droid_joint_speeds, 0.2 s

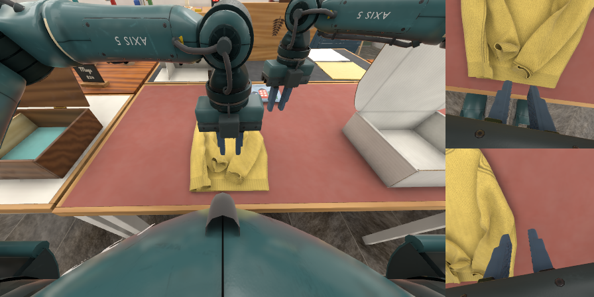R joints 117 33 -110 88 -66 87 -140, 497 -160 129, -2 1 -100, 17 -99 -2, 25. L joints 108 16 -88 111 -72 87 -86, 330 -17 127, 1 -6 -100, -3 -100 6, 23. Torso joints 255. Base. Head 0 49. Camera 107 0 380, 66 0 -75, 0 -100 0

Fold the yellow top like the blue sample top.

[-0.24, -0.46, 0.01, -0.76, -0.01, 0.00, -0.44, 0.78, -0.01, -0.67, -0.07, -0.42, -0.04, -0.03, 0.14, 0.79, 0.003, 0.000, 0.000, 0.00, 0.00, 0.00]
